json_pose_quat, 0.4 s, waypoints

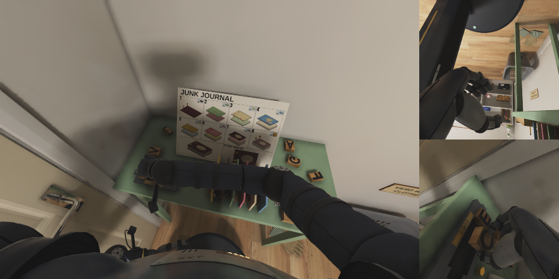R 383 240 61, 41 -6 -91, 13 99 0, 18, tips 15 24 124, 15 70 125, 6 45 63, -11 43 55, -22 42 51. L 143 88 -29, 41 -91 5, 44 25 86, 50, tips 15 -14 124, 21 -79 125, 4 -79 125, -12 -80 122, -27 -82 109. Base. Head 5 54. Camera 123 7 663, 58 5 -81, 9 -100 0
{"right": {"position": [0.383, 0.240, 0.061], "rotation": [0.209, 0.064, 0.976, -0.015], "gripper": 0.018, "thumb": [0.015, 0.024, 0.124], "index": [0.015, 0.070, 0.125], "middle": [0.006, 0.045, 0.063], "ring": [-0.011, 0.043, 0.055], "little": [-0.022, 0.042, 0.051]}, "left": {"position": [0.143, 0.088, -0.029], "rotation": [0.724, 0.612, 0.315, -0.035], "gripper": 0.050, "thumb": [0.015, -0.014, 0.124], "index": [0.021, -0.079, 0.125], "middle": [0.004, -0.079, 0.125], "ring": [-0.012, -0.080, 0.122], "little": [-0.027, -0.082, 0.109]}, "base": [0.000, 0.000, 0.000], "head": [0.088, 0.944]}

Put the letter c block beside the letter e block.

{"right": {"position": [0.381, 0.245, 0.050], "rotation": [0.182, 0.064, 0.981, -0.014], "gripper": 0.002, "thumb": [0.017, 0.040, 0.120], "index": [0.017, 0.054, 0.121], "little": [-0.022, 0.042, 0.050]}, "left": {"thumb": [0.015, -0.014, 0.125], "index": [0.021, -0.079, 0.126], "middle": [0.004, -0.078, 0.125]}, "base": [0.000, 0.000, -0.001], "head": [0.087, 0.943]}
